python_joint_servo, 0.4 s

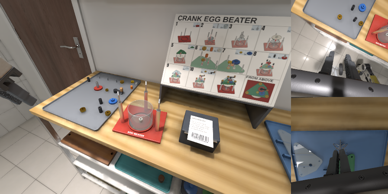R joints 117 82 -107 40 -90 91 -31, 337 -728 147, 17 -3 -99, -20 -98 -1, 5. L joints 104 78 -74 125 -83 97 39, 376 299 228, 33 -6 -94, -17 -99 0, 27. Torso joints 382. Base. Camera 127 -2 419, 80 -2 -60, -2 -100 0
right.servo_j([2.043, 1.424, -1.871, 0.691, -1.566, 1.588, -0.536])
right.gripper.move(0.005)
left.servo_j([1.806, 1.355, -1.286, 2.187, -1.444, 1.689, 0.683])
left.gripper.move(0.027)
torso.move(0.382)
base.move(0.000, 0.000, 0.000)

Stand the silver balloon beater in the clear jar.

right.servo_j([2.068, 1.445, -1.860, 0.753, -1.596, 1.607, -0.505])
right.gripper.move(0.000)
